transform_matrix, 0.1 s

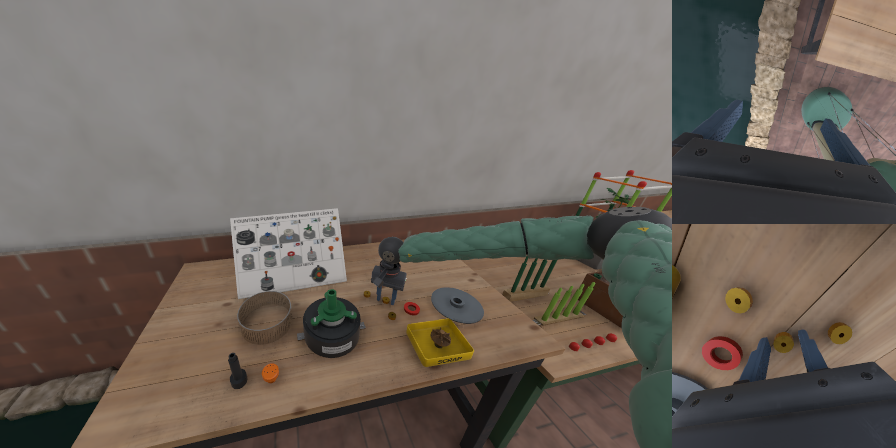R 745 -337 18, 0 0 -100, 58 81 0, 40. L 387 578 342, 0 0 -100, 0 -100 0, 110. Base. Camera 149 -18 640, 88 -19 -44, -21 -98 0
right matrix: -0.811 0.585 -0.001 0.745 0.585 0.811 0.001 -0.337 0.002 0.000 -1.000 0.018; gripper: 0.040
left matrix: 1.000 0.000 -0.002 0.387 0.000 -1.000 0.001 0.578 -0.002 -0.001 -1.000 0.342; gripper: 0.110
base: 0.000 0.000 0.000

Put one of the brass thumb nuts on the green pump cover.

right matrix: -0.811 0.585 -0.001 0.745 0.585 0.811 0.001 -0.337 0.001 0.001 -1.000 0.015
left matrix: 1.000 0.000 -0.001 0.387 0.000 -1.000 0.002 0.578 -0.001 -0.002 -1.000 0.342
